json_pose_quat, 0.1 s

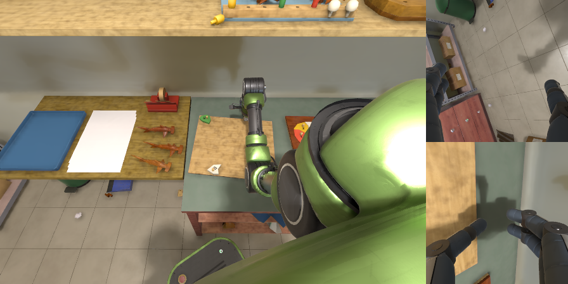R 585 -528 110, 56 -33 -76, 68 -35 65, 26, tips 0 -22 145, 12 21 147, -12 21 147. L 188 526 2, 59 14 -80, -72 -36 -60, 126, tips 0 75 145, 12 -74 147, -12 -74 147. Base. Head -32 56. Camera 92 -38 819, 47 -30 -83, -53 -85 0
{"right": {"position": [0.585, -0.528, 0.110], "rotation": [0.303, 0.805, 0.482, 0.164], "gripper": 0.026, "thumb": [0.000, -0.022, 0.145], "index": [0.012, 0.021, 0.147], "middle": [-0.012, 0.021, 0.147]}, "left": {"position": [0.188, 0.526, 0.002], "rotation": [0.231, -0.793, 0.518, -0.221], "gripper": 0.126, "thumb": [0.000, 0.075, 0.145], "index": [0.012, -0.074, 0.147], "middle": [-0.012, -0.074, 0.147]}, "base": [0.000, 0.000, 0.000], "head": [-0.557, 0.977]}

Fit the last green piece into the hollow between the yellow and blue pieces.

{"right": {"position": [0.604, -0.504, 0.106], "rotation": [0.277, 0.652, 0.700, 0.087], "thumb": [0.000, -0.023, 0.145], "index": [0.012, 0.021, 0.146]}, "left": {"rotation": [0.231, -0.793, 0.518, -0.222]}}
